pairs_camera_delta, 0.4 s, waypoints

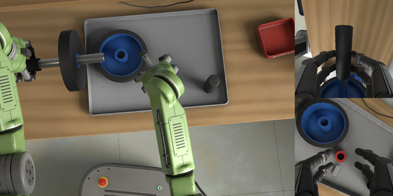R 25 -82 1220, -7 -24 97, 82 -57 -8, 51, tips 18 -34 146, 18 34 146, -18 34 147, -18 -33 146. L -339 -92 1132, 4 16 99, -9 -98 16, 28, tips 18 21 146, 18 -23 146, -18 -23 146, -18 21 146. Camera 1284, -2 -17 -99

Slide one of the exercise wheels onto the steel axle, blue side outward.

R: position x=+0 y=+4 z=+18 rotation rx=-16.1 ry=+4.5 rz=-14.0 grip=-1 thumb thumb_x=+0 thumb_y=+0 thumb_z=+0 index index_x=+0 index_y=+0 index_z=+0 middle middle_x=+0 middle_y=+1 middle_z=+0 ring ring_x=+0 ring_y=+0 ring_z=+0 | L: position x=-31 y=-8 z=+1 rotation rx=+0.5 ry=+1.8 rz=+9.8 grip=-15 thumb thumb_x=+1 thumb_y=-35 thumb_z=-18 index index_x=+0 index_y=+51 index_z=-33 middle middle_x=+0 middle_y=+51 middle_z=-33 ring ring_x=+0 ring_y=-48 ring_z=-35
